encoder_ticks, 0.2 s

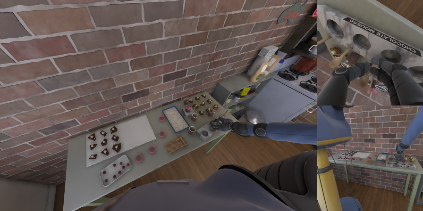R joints 89 93 -143 118 6 -23 -42, 539 -588 66, 66 7 -75, -48 80 -36, 0, tips 0 -11 176, 15 11 178, -15 11 179. Torso joints 921. Base. Camera 129 -26 883, 64 -12 -76, -19 -98 -1
3060,3102,422,3392,2114,1789,1574,0,0,-11,176,15,11,178,-15,11,179,921,0,0,2048

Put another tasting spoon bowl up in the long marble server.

3055,3095,418,3387,2125,1789,1575,0,0,-10,176,15,11,178,-15,8,178,921,0,0,2048
